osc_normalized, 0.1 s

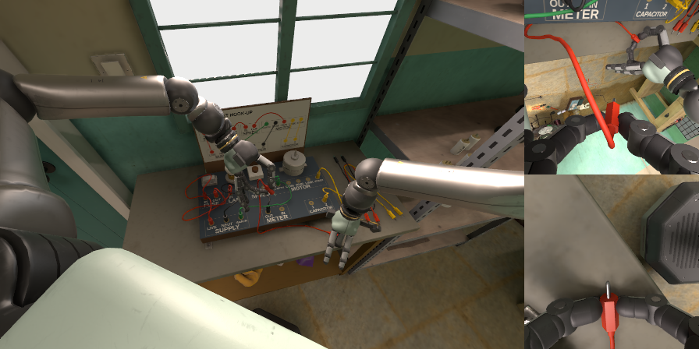R 491 -95 2, -7 -1 -100, -100 -5 7, 10, tips 0 -16 129, 23 102 130, 0 11 130, -23 102 130. L 442 144 226, -11 -71 -70, 63 -59 50, 5, tips 0 12 144, 23 -78 145, 0 -11 146, -23 -77 145. Base. Head 22 50. Camera 127 31 682, 59 24 -77, 38 -93 0

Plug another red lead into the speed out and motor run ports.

[0.001, -0.001, 0.011, 0.000, 0.000, 0.000, 1.00, 0.000, 0.000, 0.000, 0.000, -0.008, 0.008, 0.000, 0.000, 0.000, 0.000, 0.000, 0.000, 0.000, 0.000, 0.000, 0.000, 0.000, 0.000, 1.00, 0.000, 0.000, 0.000, 0.000, 0.000, 0.000, 0.000, 0.000, 0.000, 0.000, 0.000, 0.000, 0.000, 0.000, 0.000, 0.000, 0.000]
